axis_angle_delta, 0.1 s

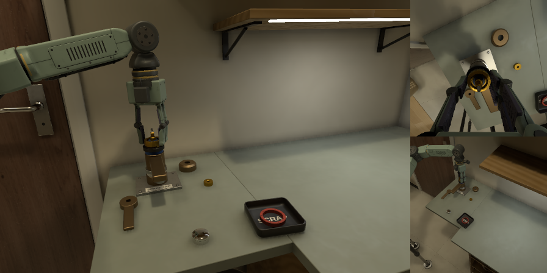R 721 -103 139, 0 0 -100, -15 -99 0, 45. Camera 86 -233 339, 95 -1 -31, -3 -100 -4

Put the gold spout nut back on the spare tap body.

position: 0.0 0.0 -0.1; rotation: 0.01 0.01 -1.00 32.5; gripper: 3.9
